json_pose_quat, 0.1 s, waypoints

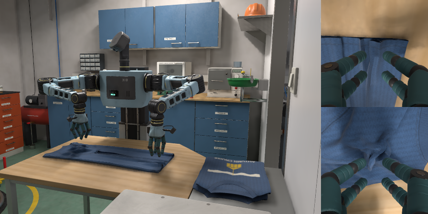R 337 -152 85, 0 -1 -100, -17 -98 1, 23, tips 19 -20 131, 19 20 131, -19 20 131, -19 -20 131. L 455 348 76, 0 0 -100, 100 -3 0, 24, tips 19 20 131, 19 -20 131, -19 -20 131, -19 20 131. Base. Camera 1624 729 493, -94 -29 -16, -30 95 0
{"right": {"position": [0.337, -0.152, 0.085], "rotation": [0.003, 0.996, -0.087, 0.000], "gripper": 0.023, "thumb": [0.019, -0.020, 0.131], "index": [0.019, 0.020, 0.131], "middle": [-0.019, 0.020, 0.131], "ring": [-0.019, -0.020, 0.131]}, "left": {"position": [0.455, 0.348, 0.076], "rotation": [0.001, 0.718, 0.696, 0.001], "gripper": 0.024, "thumb": [0.019, 0.020, 0.131], "index": [0.019, -0.020, 0.131], "middle": [-0.019, -0.020, 0.131], "ring": [-0.019, 0.020, 0.131]}, "base": [0.000, 0.000, 0.000]}

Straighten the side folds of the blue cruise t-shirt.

{"right": {"position": [0.335, -0.135, 0.076], "rotation": [0.000, 1.000, -0.013, 0.001], "gripper": 0.024, "index": [0.019, 0.020, 0.132], "middle": [-0.019, 0.020, 0.132], "ring": [-0.019, -0.020, 0.132]}, "left": {"position": [0.451, 0.352, 0.067], "rotation": [0.000, 0.714, 0.700, 0.000], "gripper": 0.023, "index": [0.019, -0.021, 0.132], "middle": [-0.019, -0.021, 0.131], "ring": [-0.019, 0.021, 0.131]}, "base": [0.000, 0.000, -0.001]}
